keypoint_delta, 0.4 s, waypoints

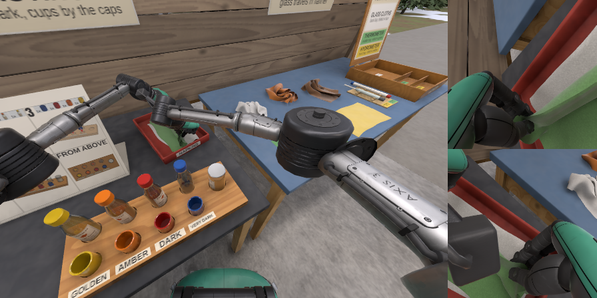R -168 391 451, -31 94 15, 54 4 84, 0, tips 19 41 125, 25 53 126, 6 45 124, -11 43 56, -22 42 51. L -289 387 598, -38 88 29, -65 -4 -76, 0, tips 16 -40 125, 22 -52 126, 6 -48 126, -10 -42 56, -22 -42 51. Base. Head 0 38. Camera 449, 0 73 68, 100 0 0

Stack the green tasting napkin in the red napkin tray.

R515518513501500501501500501t500532484i494482492m498488491r500500500l501499501 L513517512504501504504500504t503468484i497518492m498516490r500500500l500500500 B500500500
